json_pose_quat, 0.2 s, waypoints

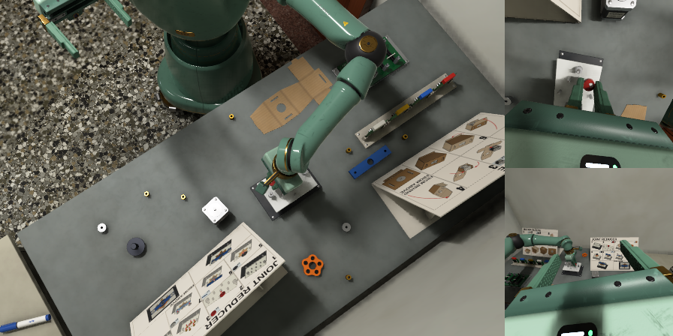R 440 -32 520, 60 78 -14, 79 -57 22, 110. L 580 344 111, 13 -16 -98, -74 -67 1, 20. Base. Camera 806 327 1241, -22 -4 -98, -18 98 0
{"right": {"position": [0.440, -0.032, 0.520], "rotation": [0.222, -0.637, -0.408, -0.615], "gripper": 0.110}, "left": {"position": [0.580, 0.344, 0.111], "rotation": [0.046, 0.908, -0.405, 0.094], "gripper": 0.020}, "base": [0.000, 0.000, 0.000]}

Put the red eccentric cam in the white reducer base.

{"left": {"position": [0.583, 0.361, 0.110], "rotation": [0.053, 0.878, -0.467, 0.090], "gripper": 0.009}}
